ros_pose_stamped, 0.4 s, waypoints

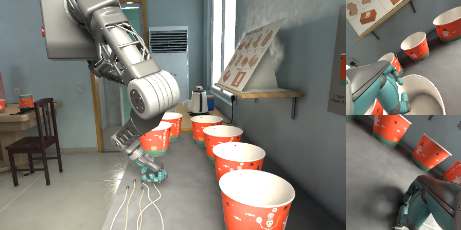R 227 -172 -6, 1 1 -100, 89 -46 0, 3, tips 18 33 105, 18 59 106, 6 43 74, -10 40 67. L 348 125 190, 1 0 -100, -96 30 -1, 12, tips 17 -28 106, 17 -66 108, 7 -44 74, -10 -40 66. Base. Camera -37 -962 453, 39 89 -21, 91 -41 -2
right_pose: {position: {x: 0.2266, y: -0.1722, z: -0.0058}, orientation: {x: -0.856, y: -0.518, z: -0.006, w: 0.002}}
right_gripper: {position: 0.0034}
right_thumb: {thumb_x: 0.0177, thumb_y: 0.0330, thumb_z: 0.1053}
right_index: {index_x: 0.0184, index_y: 0.0594, index_z: 0.1060}
right_middle: {middle_x: 0.0065, middle_y: 0.0434, middle_z: 0.0741}
right_ring: {ring_x: -0.0101, ring_y: 0.0401, ring_z: 0.0666}
left_pose: {position: {x: 0.3478, y: 0.1253, z: 0.1899}, orientation: {x: -0.593, y: 0.805, z: -0.002, w: 0.003}}
left_gripper: {position: 0.0116}
left_thumb: {thumb_x: 0.0173, thumb_y: -0.0282, thumb_z: 0.1062}
left_index: {index_x: 0.0174, index_y: -0.0658, index_z: 0.1079}
left_middle: {middle_x: 0.0065, middle_y: -0.0437, middle_z: 0.0740}
left_ring: {ring_x: -0.0101, ring_y: -0.0404, ring_z: 0.0660}
base: {forward: 0.0000, left: 0.0000, turn_left: 0.000}

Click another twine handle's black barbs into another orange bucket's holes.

right_pose: {position: {x: 0.2268, y: -0.1744, z: -0.0088}, orientation: {x: -0.856, y: -0.518, z: -0.004, w: 0.001}}
right_gripper: {position: 0.0000}
right_thumb: {thumb_x: 0.0177, thumb_y: 0.0369, thumb_z: 0.1069}
right_index: {index_x: 0.0184, index_y: 0.0569, index_z: 0.1086}
right_middle: {middle_x: 0.0066, middle_y: 0.0437, middle_z: 0.0742}
right_ring: {ring_x: -0.0100, ring_y: 0.0401, ring_z: 0.0667}
left_pose: {position: {x: 0.3478, y: 0.1250, z: 0.1898}, orientation: {x: -0.593, y: 0.805, z: -0.002, w: 0.003}}
left_thumb: {thumb_x: 0.0165, thumb_y: -0.0277, thumb_z: 0.1067}
left_index: {index_x: 0.0173, index_y: -0.0655, index_z: 0.1079}
left_middle: {middle_x: 0.0065, middle_y: -0.0438, middle_z: 0.0742}
left_ring: {ring_x: -0.0102, ring_y: -0.0409, ring_z: 0.0656}
